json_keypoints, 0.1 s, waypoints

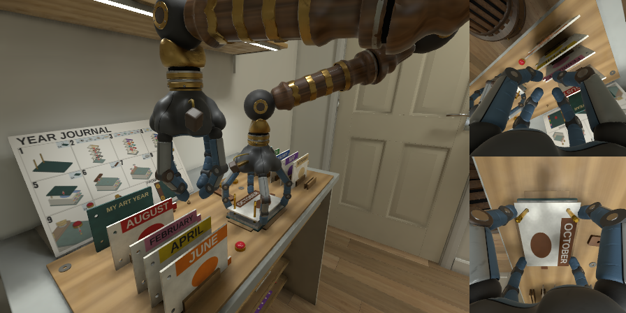R 552 10 844, 0 0 -100, 70 -71 0, 148, tips 0 -85 179, 83 1 179, 2 83 179, -83 -1 179. L 550 252 987, 0 0 -100, -16 99 0, 34, tips 0 26 179, 27 0 179, 0 -27 179, -27 0 179. Base. Camera 249 504 1168, 59 -75 -30, -79 -61 -1
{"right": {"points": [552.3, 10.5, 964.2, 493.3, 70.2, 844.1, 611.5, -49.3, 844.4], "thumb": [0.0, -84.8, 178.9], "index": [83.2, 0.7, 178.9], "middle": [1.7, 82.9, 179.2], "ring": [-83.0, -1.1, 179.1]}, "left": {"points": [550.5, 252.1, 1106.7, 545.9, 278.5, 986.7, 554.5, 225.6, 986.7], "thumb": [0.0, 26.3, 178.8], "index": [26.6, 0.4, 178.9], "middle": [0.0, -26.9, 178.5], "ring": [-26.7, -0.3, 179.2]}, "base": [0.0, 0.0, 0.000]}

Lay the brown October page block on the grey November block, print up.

{"right": {"points": [551.0, 10.7, 954.2, 497.4, 64.1, 834.0, 606.1, -42.3, 834.5], "thumb": [0.0, -78.2, 179.7], "index": [72.2, -7.3, 178.9], "middle": [-6.1, 72.9, 179.2], "ring": [-71.0, 6.6, 179.1]}, "left": {"points": [550.6, 252.3, 1106.7, 546.0, 278.1, 986.7, 554.4, 226.2, 986.7], "thumb": [0.0, 26.4, 178.0], "index": [26.3, 0.6, 178.1], "middle": [0.1, -27.1, 178.5], "ring": [-26.8, -0.2, 179.1]}, "base": [-0.3, -0.6, 0.000]}
